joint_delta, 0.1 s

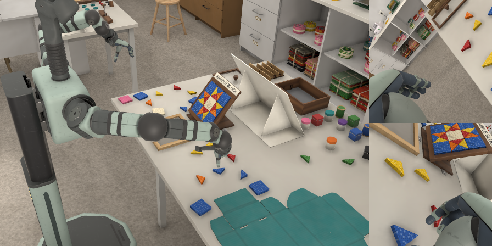R joints 128 59 25 83 21 -36 -101, 526 -382 918, 0 0 -100, 64 77 0, 23, tips 12 15 104, 12 64 105, 5 37 63, -8 34 56. L joints 164 77 39 118 77 5 -45, 441 399 1051, -1 1 -100, -99 -17 1, 81, tips 13 10 103, 18 -89 104, 3 -89 105, -11 -90 102. Torso joints 722. Base. Camera -160 -1357 1929, 39 72 -57, 88 -48 0

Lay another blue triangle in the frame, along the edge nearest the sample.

R481497505498487508503501t500500500i500500500m499500500r500500500 L499499500499499500500500 B500500500
